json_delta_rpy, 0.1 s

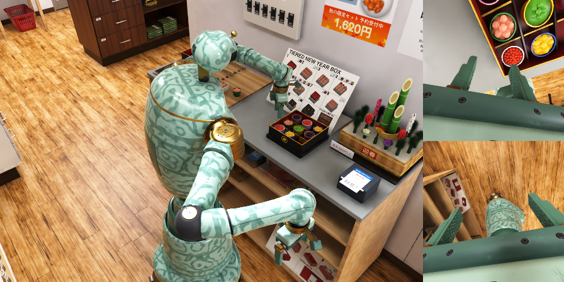R 165 -548 159, 1 0 -100, -94 -34 -1, 110. L 487 141 124, 1 0 -100, -28 -96 0, 55. Base. Camera -238 -1050 1112, 24 73 -65, 94 -34 -4

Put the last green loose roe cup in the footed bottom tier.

{"left": {"position": {"x": -3.8, "y": 23.4, "z": -0.4}, "rotation": {"roll": -0.1, "pitch": 0.1, "yaw": -0.1}}}
